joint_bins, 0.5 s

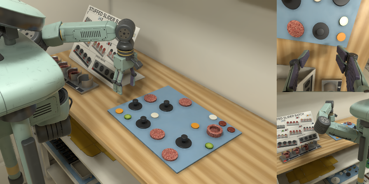R joints -78 113 69 118 60 97 38, 594 80 89, 0 1 -100, -99 -11 0, 72. Torso joints 587. Base. Camera -61 -776 757, 54 64 -54, 77 -64 2

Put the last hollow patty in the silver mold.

199 127 138 109 136 130 79 153 128 128 128 128
